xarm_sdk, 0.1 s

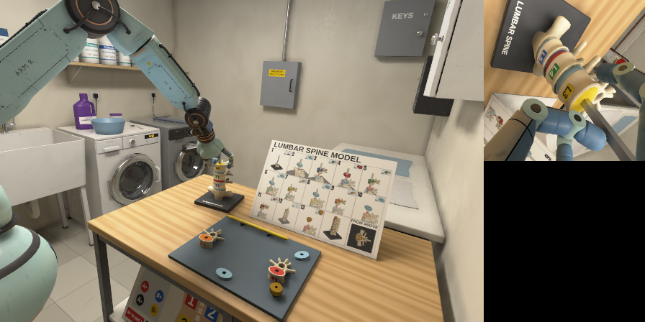R 580 -254 999, 52 -1 -85, 85 -6 52, 61, tips 0 28 102, 38 21 147, -38 22 147. Base. Camera -236 -671 1314, 89 35 -30, 38 -92 6
arm.set_servo_cartesian([580.4, -253.8, 998.7, 148.5, -1.1, 87.0])
arm.set_gripper_position(365)
arm.move_thumb(0.0, 28.3, 102.4)
arm.move_index(38.1, 21.4, 146.5)
arm.move_middle(-37.7, 21.9, 146.8)
base.move(0.0, 0.0, 0.0)

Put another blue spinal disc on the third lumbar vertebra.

arm.set_servo_cartesian([572.3, -253.1, 998.6, 149.0, -1.2, 87.5])
arm.set_gripper_position(361)
arm.move_thumb(0.0, 28.5, 101.9)
arm.move_index(38.1, 21.9, 146.4)
arm.move_middle(-37.2, 21.7, 146.8)
